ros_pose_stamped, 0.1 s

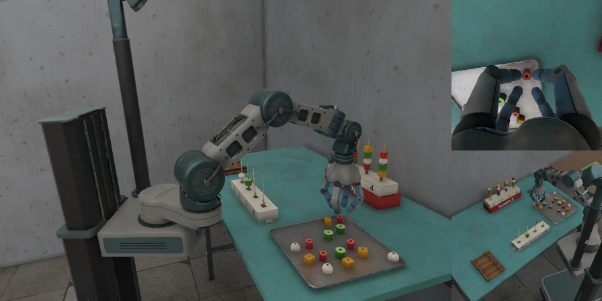R 632 134 67, -1 0 -100, 83 -56 -1, 35, tips 0 -27 158, 27 0 158, 0 27 157, -28 0 157. Base. Camera 354 -828 574, -10 95 -29, 99 9 -6
pose: {position: {x: 0.6317, y: 0.1338, z: 0.0675}, orientation: {x: -0.883, y: -0.469, z: 0.004, w: 0.001}}
gripper: {position: 0.0350}
thumb: {thumb_x: 0.0000, thumb_y: -0.0270, thumb_z: 0.1578}
index: {index_x: 0.0274, index_y: 0.0000, index_z: 0.1577}
middle: {middle_x: 0.0000, middle_y: 0.0270, middle_z: 0.1570}
ring: {ring_x: -0.0277, ring_y: 0.0000, ring_z: 0.1571}
base: {forward: 0.0000, left: 0.0000, turn_left: 0.000}

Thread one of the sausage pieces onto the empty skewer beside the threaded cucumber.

pose: {position: {x: 0.6329, y: 0.1333, z: 0.0604}, orientation: {x: -0.883, y: -0.469, z: 0.000, w: -0.001}}
index: {index_x: 0.0273, index_y: 0.0000, index_z: 0.1578}
middle: {middle_x: 0.0000, middle_y: 0.0267, middle_z: 0.1570}
ring: {ring_x: -0.0272, ring_y: 0.0000, ring_z: 0.1570}
